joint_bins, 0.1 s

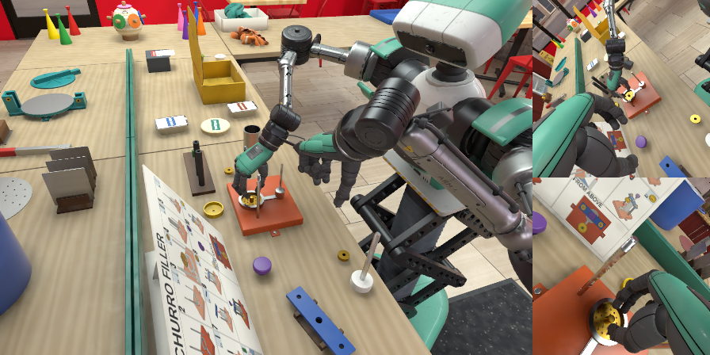R joints 110 47 -110 118 53 -60 72, 531 -92 65, -1 -1 -100, 98 21 -1, 21, tips 15 29 124, 24 64 125, 7 65 125, -10 40 65, -22 39 58. L joints 98 57 -54 93 119 -99 -42, 484 217 317, 0 0 -100, -3 100 0, 45, tips 15 -17 124, 23 -77 125, 6 -77 125, -10 -40 66, -21 -39 59. Torso joints 204. Base. Camera 736 607 690, -26 -74 -62, -95 30 4

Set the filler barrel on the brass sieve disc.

135 133 135 130 142 124 116 51 128 128 128 128 128 128 128 128 128 128 128 128 128 128 128 128 128 128 128 128 128 128 119 128 128 128 128 128 128 128 128 128 128 128 128 128 128 128 128 128 128 128
